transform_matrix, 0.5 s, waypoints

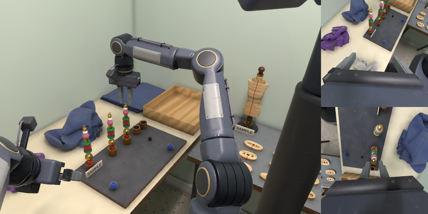R 500 -471 997, 0 0 -100, 100 9 0, 25. L 441 -32 1028, 18 -63 -76, -96 -27 0, 110. Camera 35 284 1489, 33 -80 -51, -91 -40 3
right matrix: -0.088 0.996 -0.003 0.500 0.996 0.088 0.000 -0.471 0.000 -0.003 -1.000 0.997; gripper: 0.025
left matrix: 0.208 -0.962 0.176 0.441 -0.728 -0.272 -0.630 -0.032 0.654 0.002 -0.757 1.028; gripper: 0.110

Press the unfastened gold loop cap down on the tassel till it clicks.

right matrix: -0.087 0.996 -0.003 0.476 0.996 0.087 -0.002 -0.514 -0.002 -0.003 -1.000 1.007; gripper: 0.075
left matrix: 0.208 -0.962 0.176 0.441 -0.728 -0.273 -0.629 -0.032 0.654 0.002 -0.757 1.028
